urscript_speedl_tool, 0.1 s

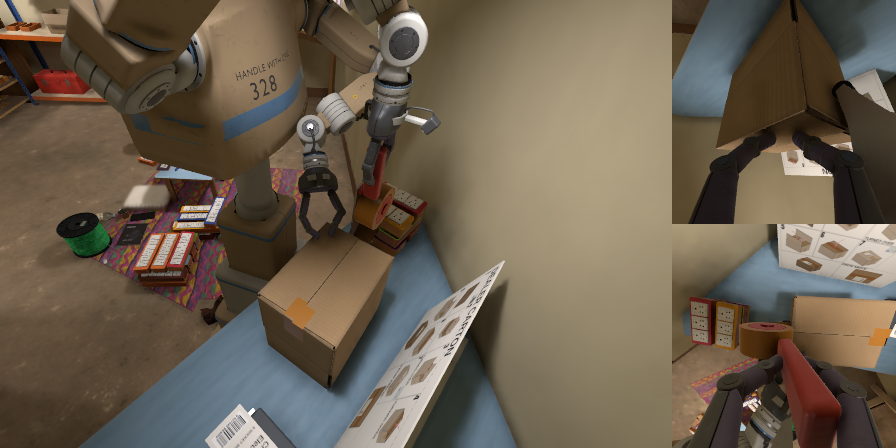R 104 340 496, 2 100 3, -52 4 -86, 15, tips 0 -7 146, 0 25 146. L 6 509 489, 16 66 -73, 98 0 22, 18, tips 0 18 146, 0 -17 146. Base. Camera 741, 5 70 71, 100 -7 0

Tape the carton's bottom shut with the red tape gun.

speedl(in_tool([0.002, 0.003, -0.086, 0.09, -0.01, 0.01]), a=5) # right
rq_move(254) # right
set_thumb([0.000, 0.000, 0.000]) # right
set_index([0.000, 0.000, 0.000]) # right
speedl(in_tool([0.000, 0.000, 0.000, 0.00, 0.00, 0.00]), a=5) # left
rq_move(216) # left
set_thumb([0.000, 0.000, 0.000]) # left
set_index([0.000, 0.000, 0.000]) # left
set_base([0.000, 0.000, 0.00])
